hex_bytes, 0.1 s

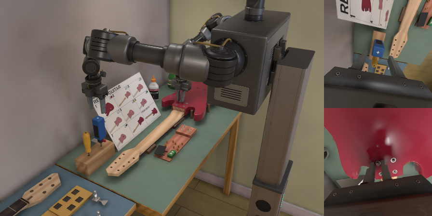R 99 860 1622, -3 100 1, 85 3 -52, 18. L -297 678 1197, 0 100 0, 85 0 -52, 60. Base. Camera 951, -1 49 87, 100 1 0

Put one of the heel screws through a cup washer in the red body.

800800800800800800CB380080080080080080074C800800800
